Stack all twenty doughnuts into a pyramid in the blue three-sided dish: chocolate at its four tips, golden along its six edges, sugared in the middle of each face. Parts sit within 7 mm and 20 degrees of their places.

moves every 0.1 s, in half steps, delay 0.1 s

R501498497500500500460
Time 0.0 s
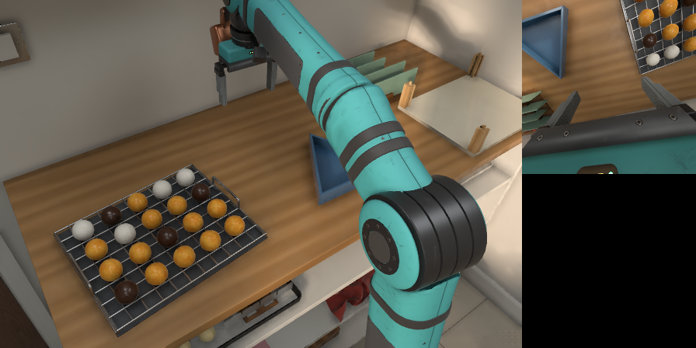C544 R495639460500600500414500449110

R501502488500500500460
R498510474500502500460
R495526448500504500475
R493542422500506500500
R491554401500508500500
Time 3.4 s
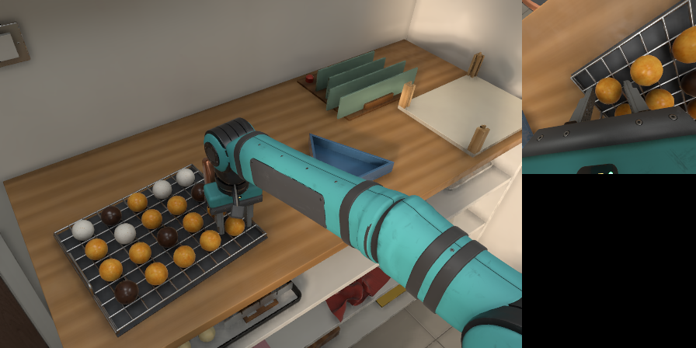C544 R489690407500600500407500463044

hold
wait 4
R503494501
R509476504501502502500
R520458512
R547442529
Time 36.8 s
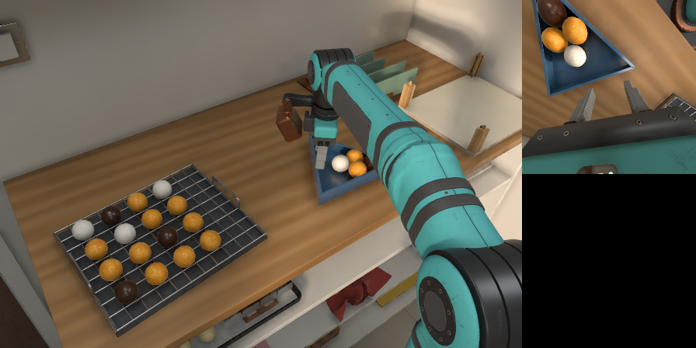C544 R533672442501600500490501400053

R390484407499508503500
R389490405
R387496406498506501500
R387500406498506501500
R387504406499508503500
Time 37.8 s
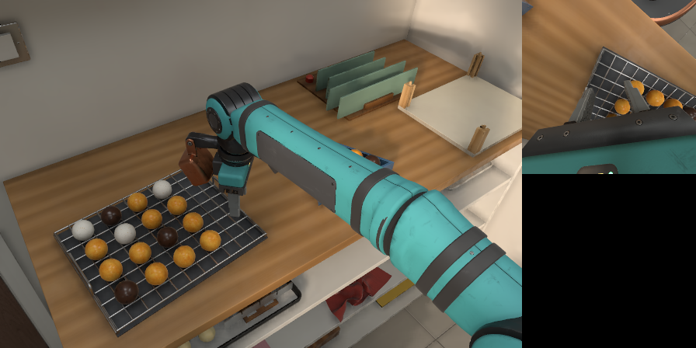C544 R487673404501600500481500402053

R429530438499504503500
R454526461
R475520479
R489512492
hold
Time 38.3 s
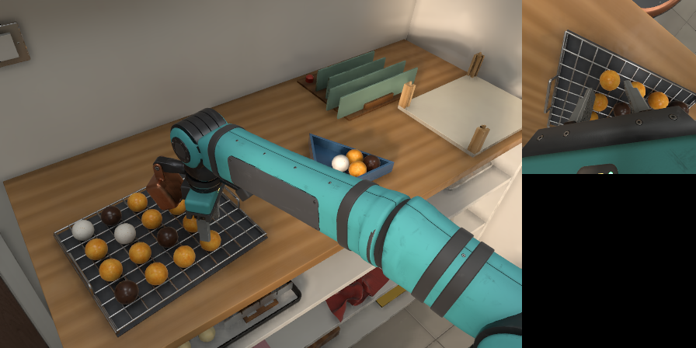C544 R477679396500600500479500402053

hold
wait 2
R502504499
R502520499500502500500
R502540499
R502550499
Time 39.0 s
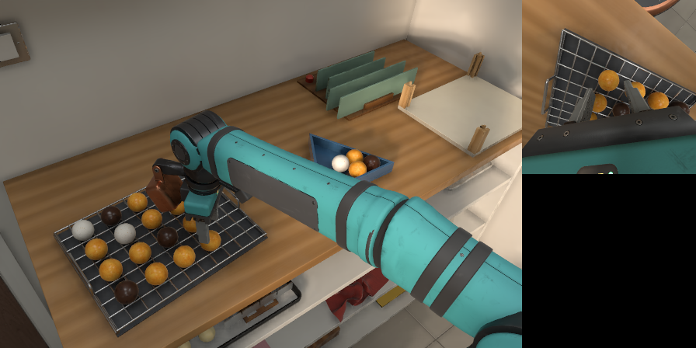C544 R477681396500600500479500402053

R502548499
R502534499
R504522498
hold
R502502499500500500489
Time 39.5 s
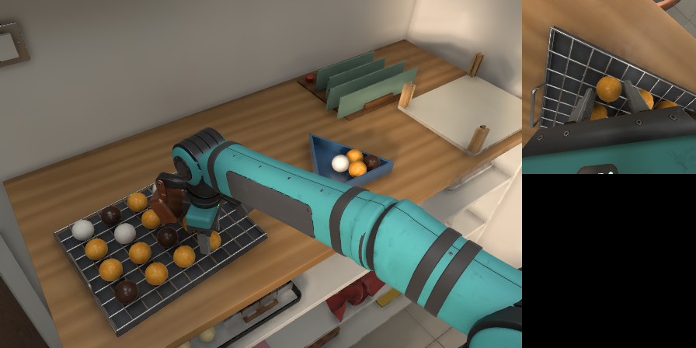C544 R477689396500600500478500402053

hold
hold
hold
hold
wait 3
R502494499
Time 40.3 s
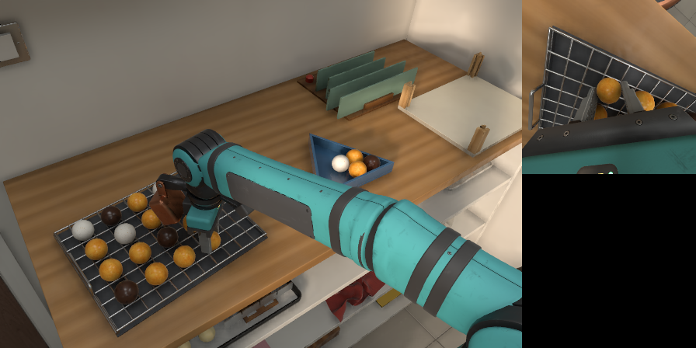C544 R477689396500600500478500402042

R507478505503502501500
R516460514504506500500
R539444536509512500500
R561440556510520497500
R581446577512526496500
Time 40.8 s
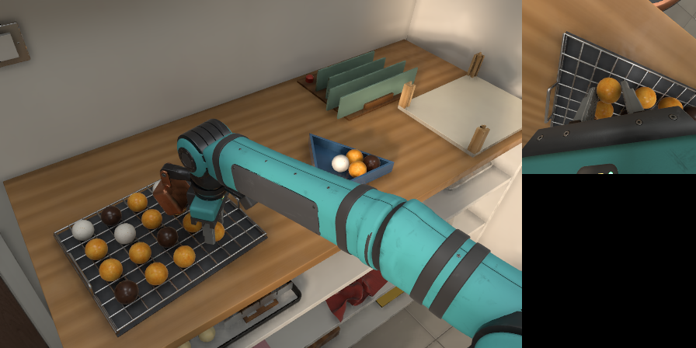C544 R482682401501600503473503404042

R591454586513530495500
R596464592515532494500
R599470593516532492500
R600476594516532492500
R600482594515532490500
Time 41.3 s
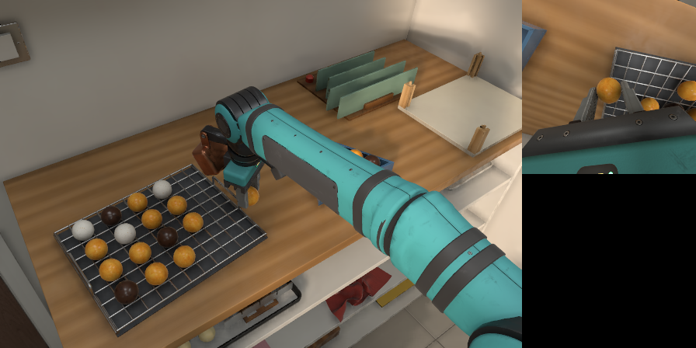C544 R501674420506599512453513413042

R600486594515532490500
R600488594514532488500
R600490594514532488500
R602492595514532488500
R601494596514532488500
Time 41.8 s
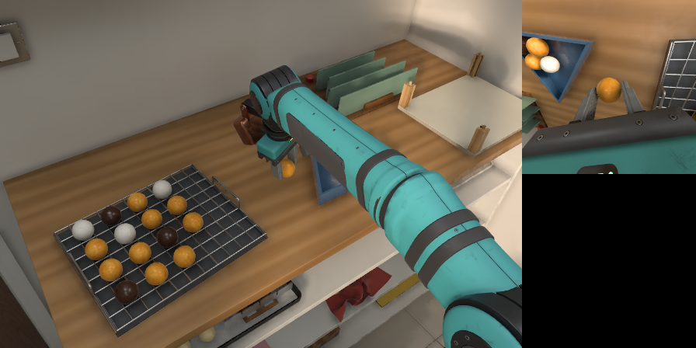C544 R522672440516597518435524428042

R600498594513532486500
R600502594511532487500
R600504594510534485500
R600510594510532485500
R594512588510530485500
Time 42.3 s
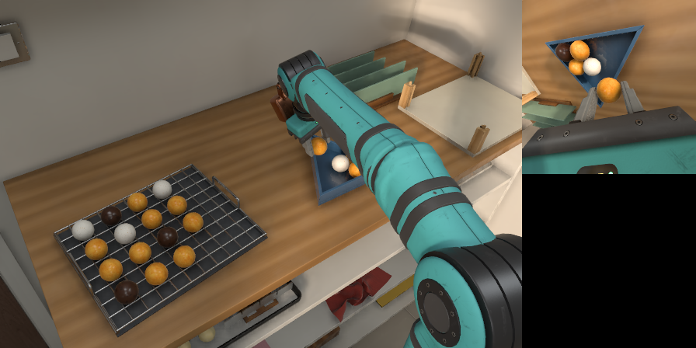C544 R542673460529594520423535447042

R580518575509526486500
R562520558506520490500
R539520536505512493500
R521516518503506496500
hold
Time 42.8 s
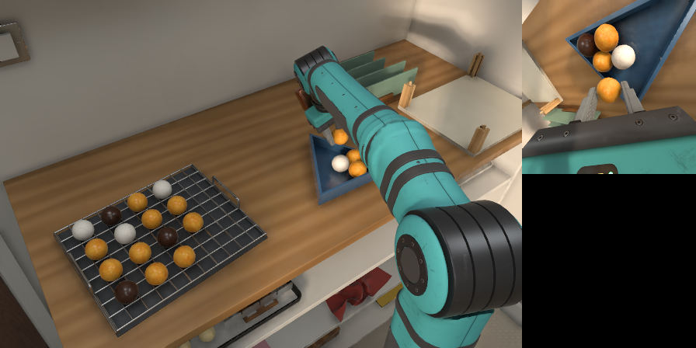C544 R555677471537591519419542459042

hold
hold
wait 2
R499502498
R499520498
R499538498499502498500
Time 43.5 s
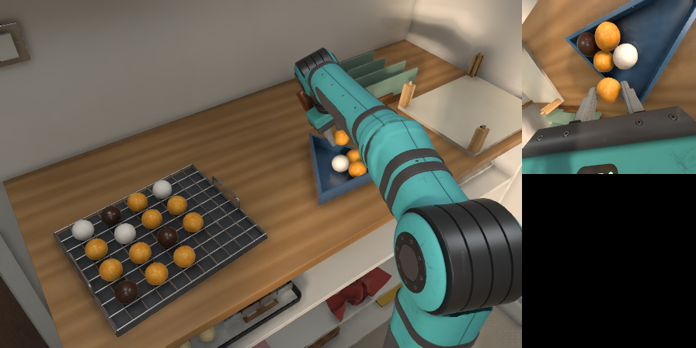C544 R555678472538591519419542459042

R499552498
R498554496
R498544496
R498532496
R499518498
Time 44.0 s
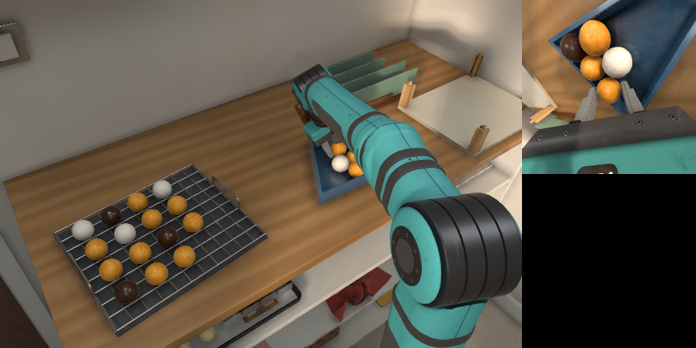C544 R555689472539590518419543460042

hold
R501502497
R501498497500500500506
hold
hold
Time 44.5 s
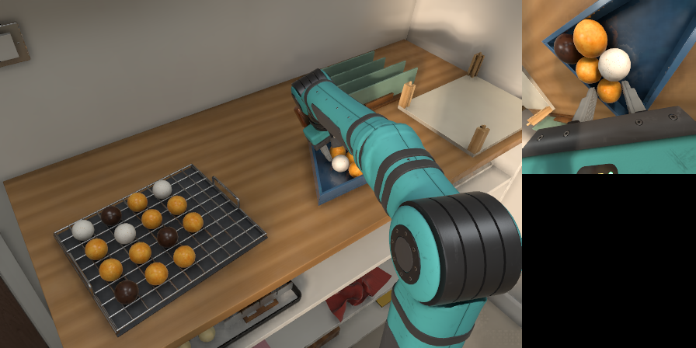C544 R555690472538590518419543460048

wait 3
R496494497
R488480490501500502500
R473464483502500504500
R450446465501504506500
R426438451499510507500
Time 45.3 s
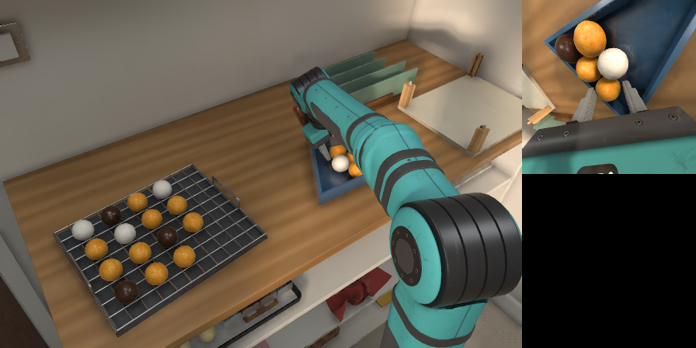C544 R552687470537591519419542460048

R407442436496514509500
R398450427495518512505
R394460423494518514500
R393468421494520514500
R390474420495520516500
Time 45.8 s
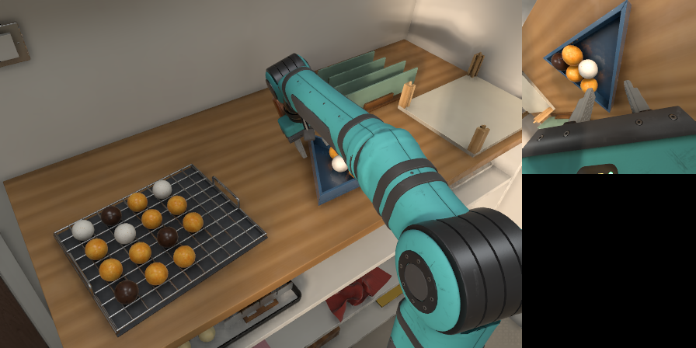C544 R533676457532594513412535468053

R389480418495522516500
R388484417495522516500
R390488416493524517500
R391492418496524518500
R391494418496524518500
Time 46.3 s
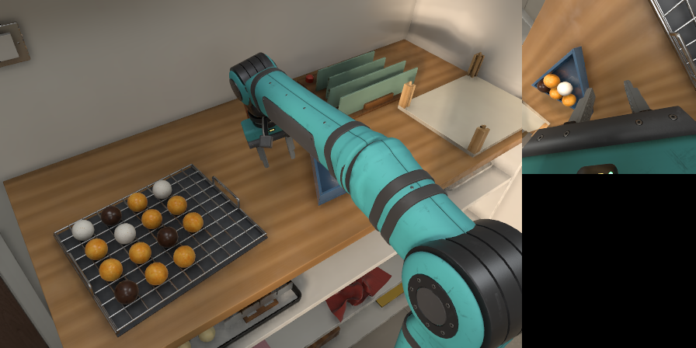C544 R510673440524597506405524482053

R390496416496522518500
R388500417496522518500
R390504416499524519500
R391508418499524519500
R393512418499524519500
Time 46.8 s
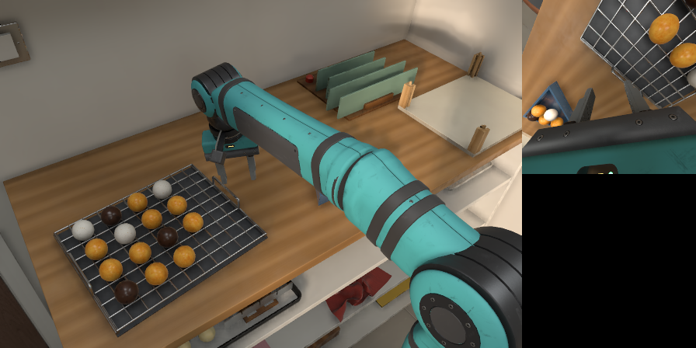C544 R487673424512599502401512498053

R398518423499522519500
R413522435499518516500
R434524449500514513500
R458520468500510509500
R479516482
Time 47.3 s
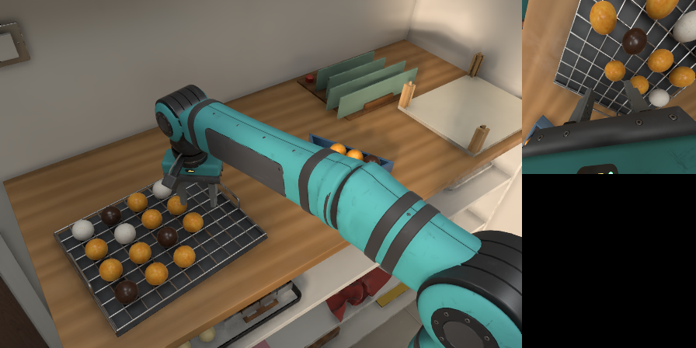C544 R468677410502600501401502511053

R492510493
R498504496
hold
hold
hold
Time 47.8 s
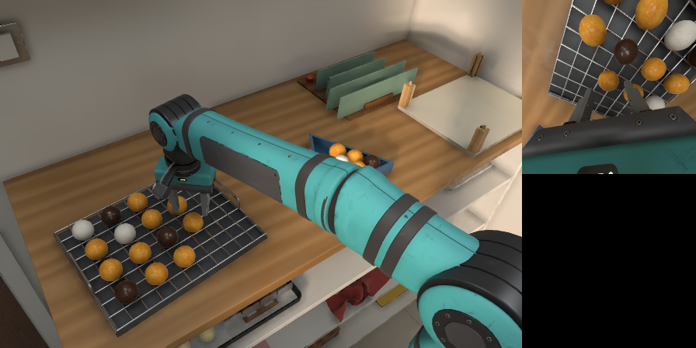C544 R466679408501600501401500513053

R502502499
R502518499
R504536500499500503500
R504548500
R504548500
R502534499
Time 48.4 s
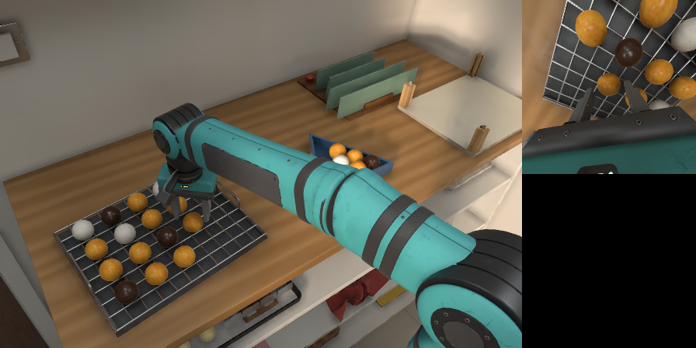C544 R467686409499600500401499513053

R502520499
R501508497
R501502497500500500489
hold
hold
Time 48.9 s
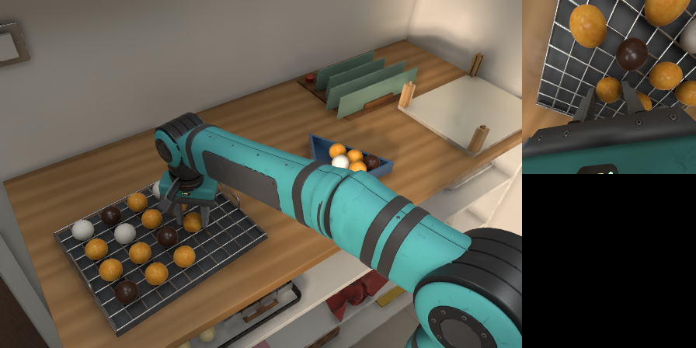C544 R466689408499600500401499513043

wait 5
R503494501
R512480505501502497500
R526464511500504496500
R555448523500506491500
R584444535498510488500
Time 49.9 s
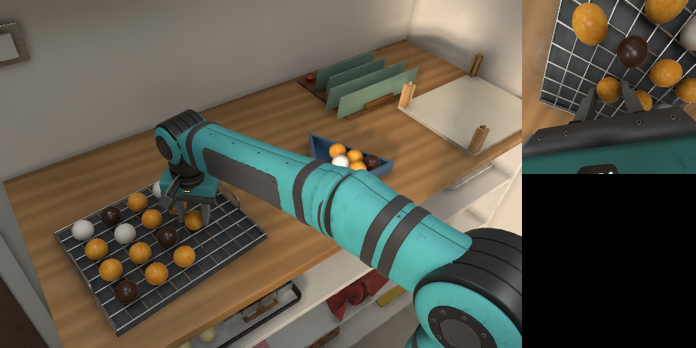C544 R469686410501600500401501514043

R606446546497512486500
R617454551496514484500
R621462554497514481500
R625468556497514481500
R625472556497514481500
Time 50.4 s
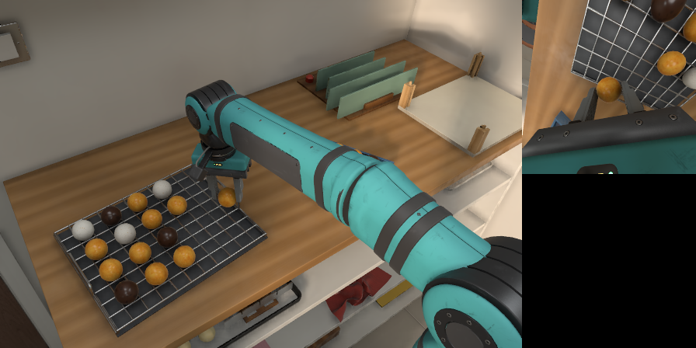C544 R490676419511599497403511523043

R627476557495514482500
R628480554495516482500
R629484556494514480500
R628486554494514480500
R627490557494514480500
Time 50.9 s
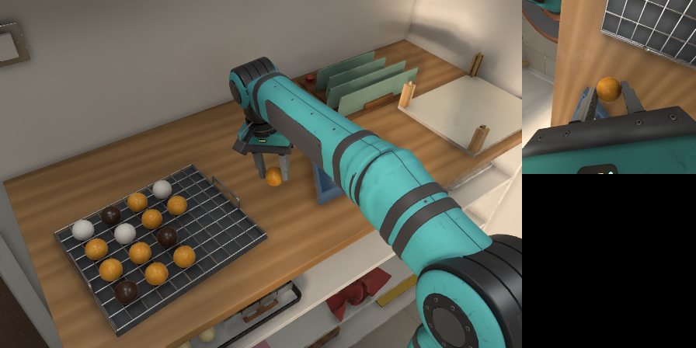C544 R517672431522597492408524532043

R627494557494516480500
R627500557494516480500
R627506555495514482500
R620514552493512483500
R602522543494510485500
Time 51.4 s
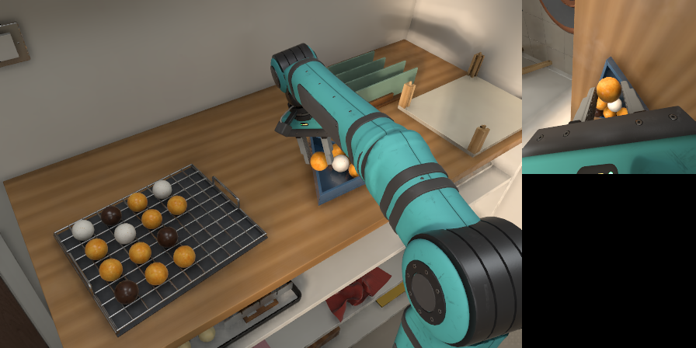C544 R543672443532593484416536540043

R576528532496508488500
R546526519498506492500
R523520508
hold
R502504499
